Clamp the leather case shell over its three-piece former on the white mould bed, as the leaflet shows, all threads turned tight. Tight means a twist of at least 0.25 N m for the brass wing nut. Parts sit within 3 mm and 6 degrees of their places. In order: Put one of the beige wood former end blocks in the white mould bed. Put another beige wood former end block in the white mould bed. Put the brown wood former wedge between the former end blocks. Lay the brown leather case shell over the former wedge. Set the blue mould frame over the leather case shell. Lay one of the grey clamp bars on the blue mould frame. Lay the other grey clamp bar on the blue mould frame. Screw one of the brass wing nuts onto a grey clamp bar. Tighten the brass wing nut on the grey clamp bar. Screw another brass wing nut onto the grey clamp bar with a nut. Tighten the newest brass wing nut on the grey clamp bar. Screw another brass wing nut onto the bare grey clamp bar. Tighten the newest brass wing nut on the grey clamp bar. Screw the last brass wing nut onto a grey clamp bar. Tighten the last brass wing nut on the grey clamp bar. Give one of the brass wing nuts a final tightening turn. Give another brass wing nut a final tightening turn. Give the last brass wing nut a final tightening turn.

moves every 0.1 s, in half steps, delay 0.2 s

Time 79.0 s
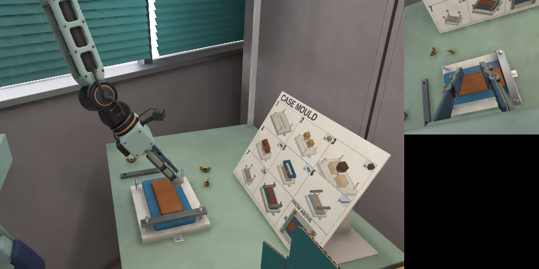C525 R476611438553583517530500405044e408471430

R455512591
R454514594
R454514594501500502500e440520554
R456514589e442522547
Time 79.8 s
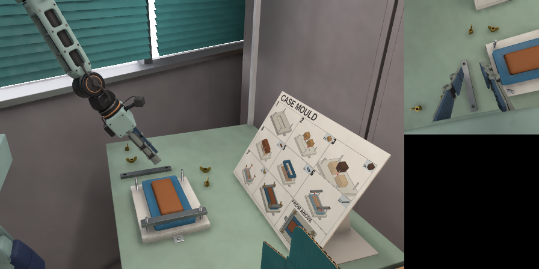C525 R458617476552584516530500404044e383479455

R501518510e505516513
R501506504
hold
hold
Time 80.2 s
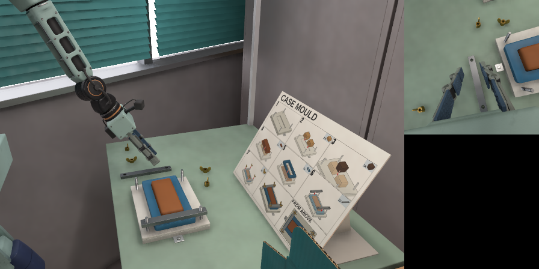C525 R457622482552584516530499404044e381484461

hold
hold
R506514498
R510530499
R513538500
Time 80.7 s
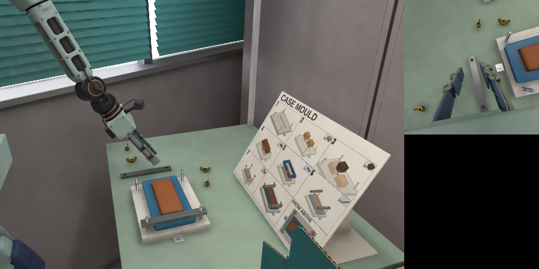C525 R457623482552584516530500405044e382485462

R511536502502500499500
R511530501
R506522500
hold
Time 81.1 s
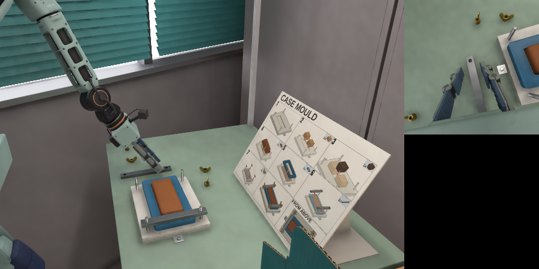C525 R459630482552584516529500404044e386490465

R500504500
hold
hold
R500502500501500502460
R500502500501500502460
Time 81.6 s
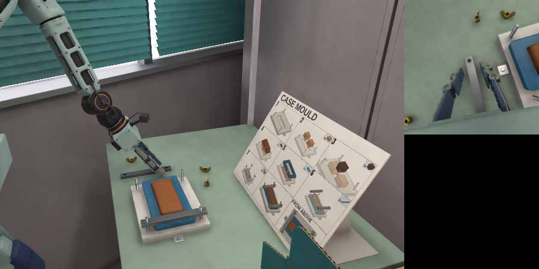C525 R460632482553583516529500404044e387493467

R500502500500500500460
R499502503500500500465
R501502502
hold
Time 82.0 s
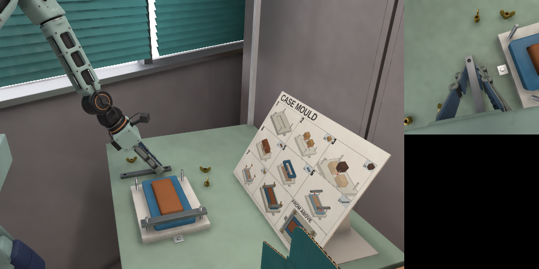C525 R460632482552584516529500404020e387492466

hold
hold
R500486500
R502460499
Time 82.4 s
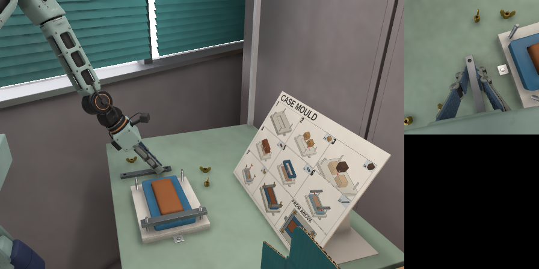C525 R460632482552584516529500404019e388493467

R508432487
R516420467
R528426446
R539444428500498500500
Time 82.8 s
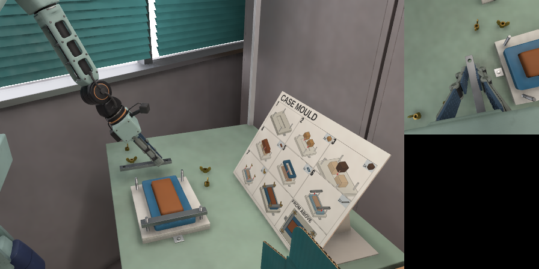C525 R462619479552584516529500404019e386482458

R542462420
R542476424
R534496446
R528518469
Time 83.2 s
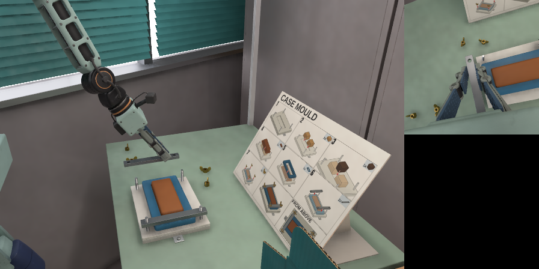C525 R469611465552584517530501405019e392474447

R518522490
R508512497
R500500500
hold
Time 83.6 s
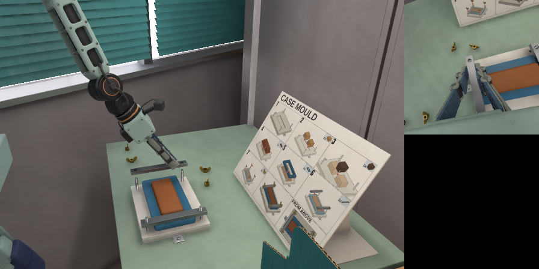C525 R474614459552584517530501405019e400475443

hold
R497506499499500498500
R497512497501500496500
R497514497499500496500
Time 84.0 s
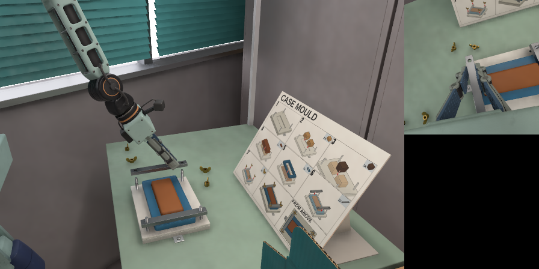C525 R474614459552584517530501405019e400475443

R499512498
R500510500
R498510501
R498510501
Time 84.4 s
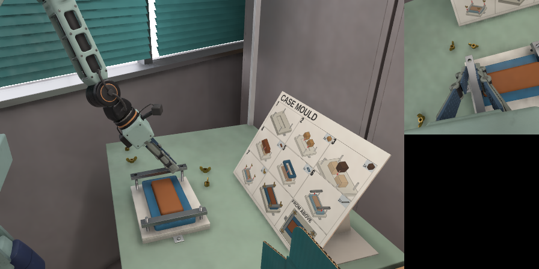C525 R474617458554582517530499405019e400478447

R500514500
R499516498
R500516500
R500514500
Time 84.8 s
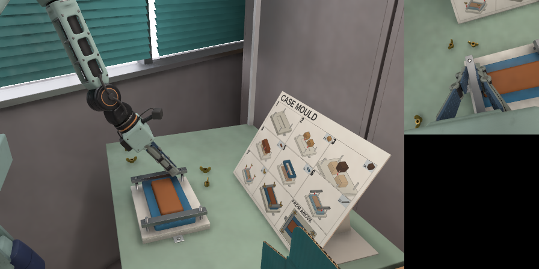C525 R474620458554582517530499405019e402481450

R500512500
hold
hold
hold
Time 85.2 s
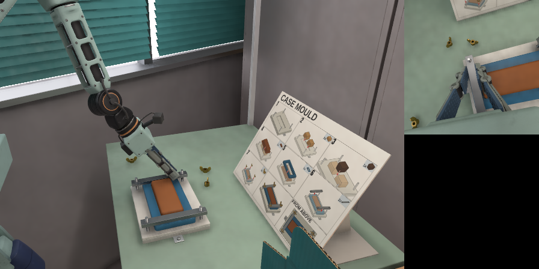C525 R474623458553583516530499405019e404483451

R500502500501500497525
hold
hold
R499502498
hold
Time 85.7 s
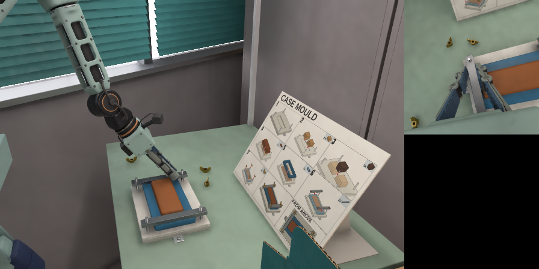C525 R474623458554582517530500405027e403483452

hold
R500488500
R501460502
R514444516
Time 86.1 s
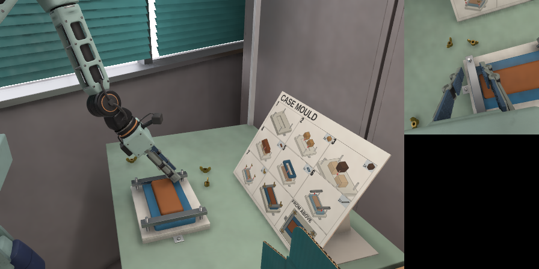C525 R474623458555582517530500405044e403483452

R532448538501506496500
R550472561502508493500
R559504573501508491500
R560524570503508490500
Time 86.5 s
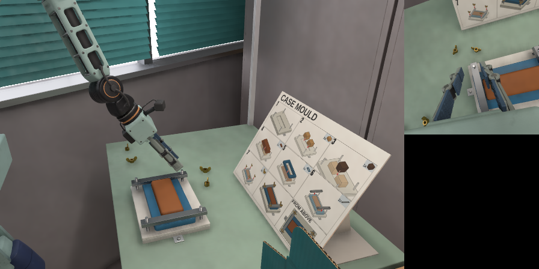C525 R477613462556581516529500404044e398478448

R552532560504508492500
R543532545502506493500
R531534528
R517526513
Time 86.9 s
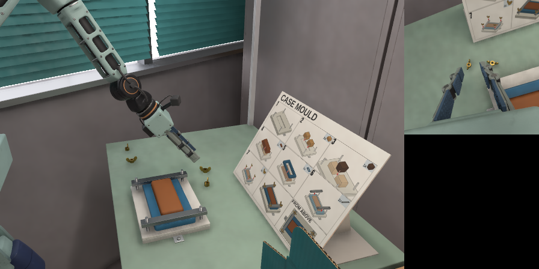C525 R491617478561578514522500402044e398492462

R508512504
hold
hold
hold
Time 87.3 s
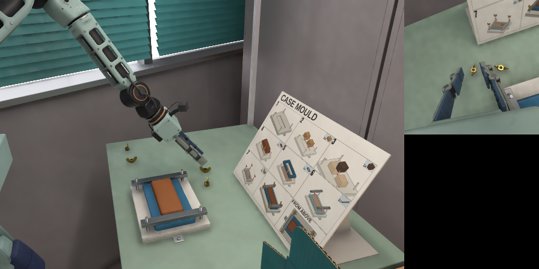C525 R494622481563577513522499402044e400496465

R504516501
R511532501502502499500
R513538502
R513532502
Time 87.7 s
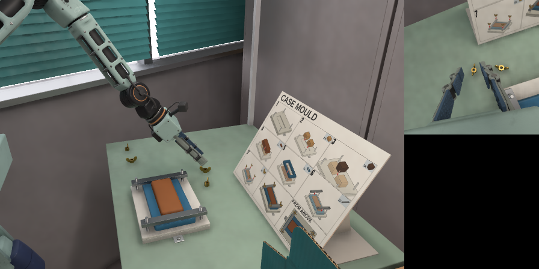C525 R495624481563577513521500402044e401499466

R511528501e520522504
R509522501
R504512501
hold
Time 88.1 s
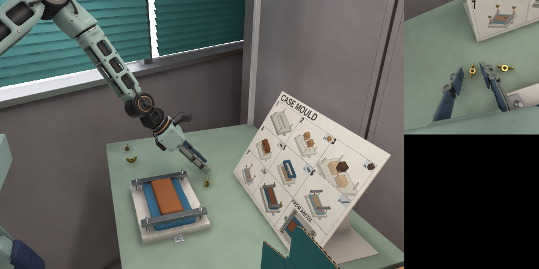C525 R497630481563577513521500402044e404503467

hold
R500500500500498500460
R500500500500498500460
R500500500500500500460
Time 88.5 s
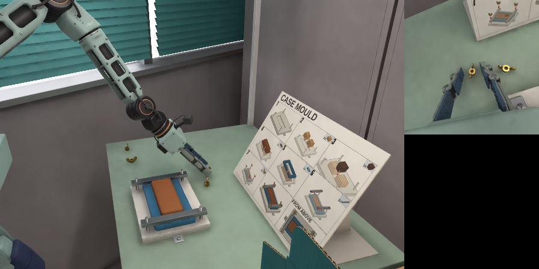C525 R498632481563576514521500402044e405504468

R500500500500500500468
hold
hold
R500494500
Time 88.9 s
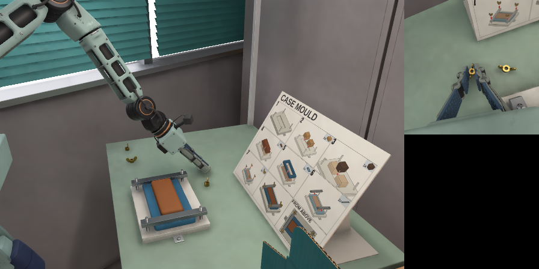C525 R498632481563576514522500402014e406504467

R499472498
R499450492
R497436472500492500500
R495436447500482500500
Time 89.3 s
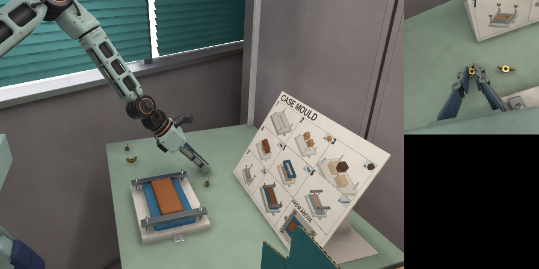C525 R498630481563576514522500402014e405502466

R494450422500478500500
R494466407500476500500e555438396
R492480401500474500500
R491486400501474502500
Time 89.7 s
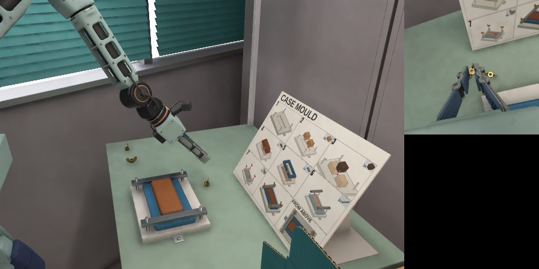C525 R496616468561576522534500406014e411484447

R491488400501474502500
R490488398500474500500
R489490400500476500500
R490490398500476500500
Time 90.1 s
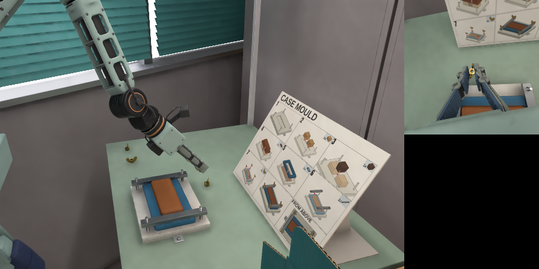C525 R494612446556576533551500414014e421478426

R491492400499476503500
R492494401499476503500
R494500409500478500500
R496510427500482500500
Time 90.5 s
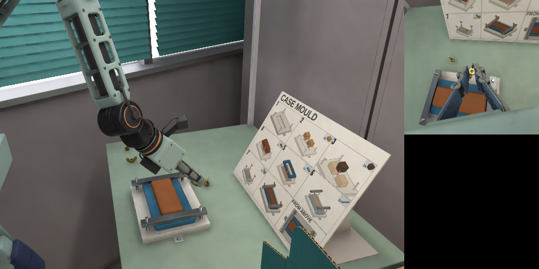C525 R492610427550576541564500423014e425476413

R502520455500488500500
R504528482
R505520496
R502506499
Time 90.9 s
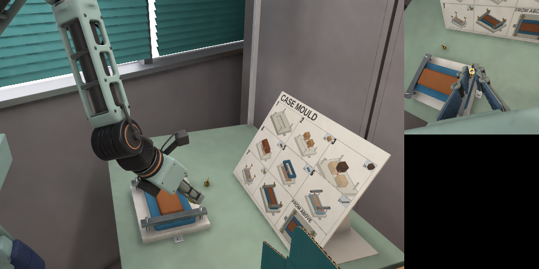C525 R492613411543576548574500433014e433481403

R500500500498500501500
hold
hold
R506502513
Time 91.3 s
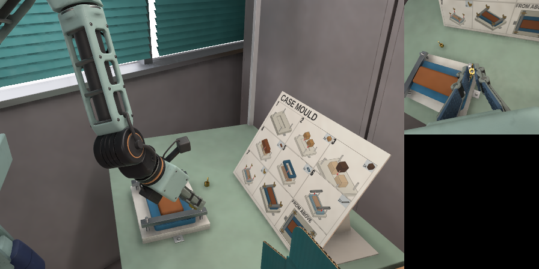C525 R492615411543576548574500433014e433482403

R512506523
R513508525497500499500
R510506518
R505506509
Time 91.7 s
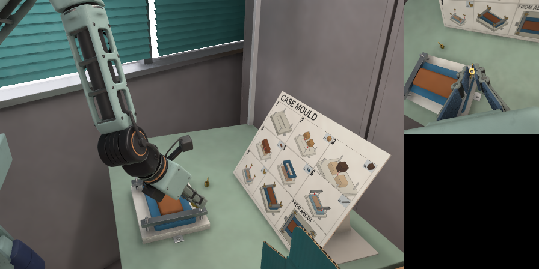C525 R493615414543577548574500433014e433482404

R501508504
R500508500
R500510500
R500512500
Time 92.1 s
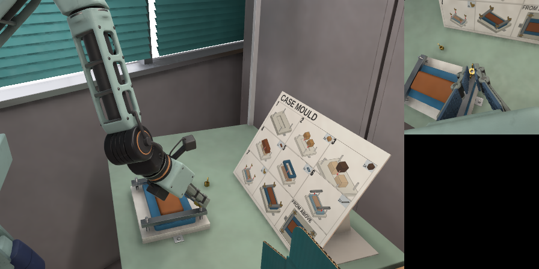C525 R495617416544577547574499433014e435484406

R500514500
hold
hold
R501504502500500500517
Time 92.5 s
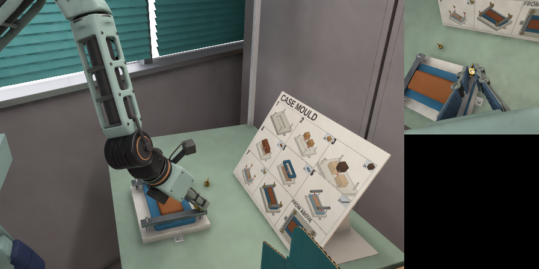C525 R495619416544577547574499433014e436485406

hold
hold
R500500500
R500500500499500503500
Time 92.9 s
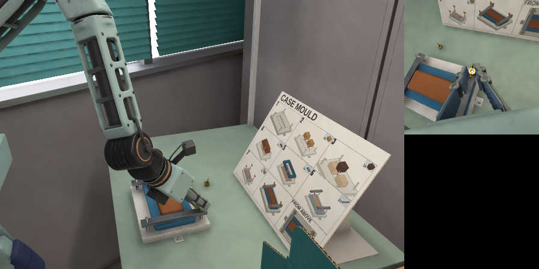C525 R495620416544577547574499433024e436485406

R500494500489500512500
R501488502480500522500
R501484502474500524500
R503484501472500524500
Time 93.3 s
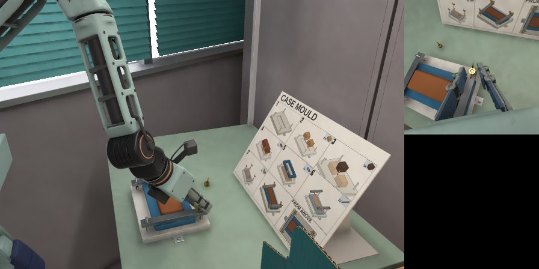C525 R495620416541580545574500433031e435484407

R503486501470500525500
R504486499470500525500
R508488493472500524500
R513488483472502524500
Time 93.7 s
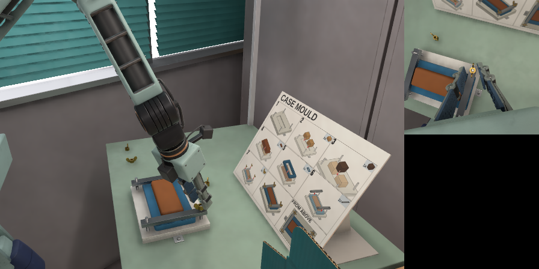C525 R495616417525593528575500433031e428480417

R515494476472502524500
R516498473472500524500
R511502482482500517500
hold
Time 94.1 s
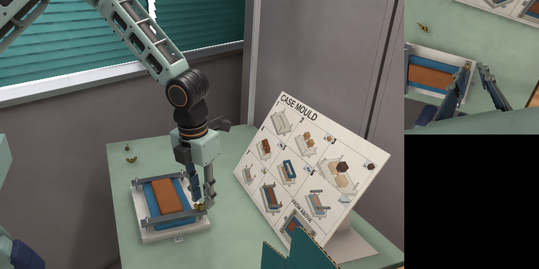C525 R498613413505600505574500433031e430491434

hold
hold
hold
hold
